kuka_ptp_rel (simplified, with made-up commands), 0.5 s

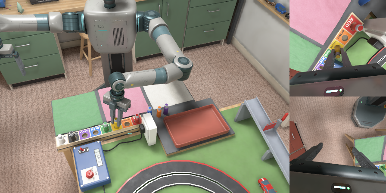R joints 124 77 -96 109 -73 113 -145, 449 -502 232, 0 0 -100, 0 100 0, 128. L joints 88 22 -82 95 82 -90 43, 651 34 66, 15 -8 -99, 50 87 0, 24. Torso joints 558. Camera 1424 136 1130, -66 4 -75, 4 100 1

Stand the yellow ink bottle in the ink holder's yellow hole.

L: PTP_REL {A1 -0.98, A2 0.11, A3 -0.41, A4 0.12, A5 -0.95, A6 0.70, A7 0.00}
L: GRIP(20.8)
